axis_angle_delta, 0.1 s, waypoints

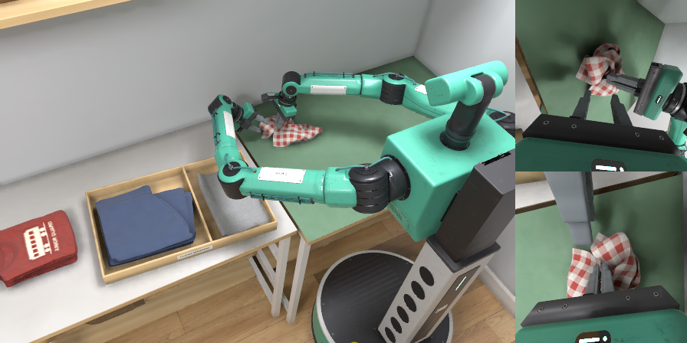R 673 191 841, 5 17 -98, 100 -4 4, 3. L 670 271 871, -13 -76 -64, -15 -62 77, 38. Base. Camera -495 904 2166, 57 -30 -76, -44 -90 3

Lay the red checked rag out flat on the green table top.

right position: -2.2 0.0 4.0; gripper: 0.3
left position: -0.1 0.0 0.0; rotation: 0.97 -0.22 0.10 0.7
base: 0.1 -0.1 0.0
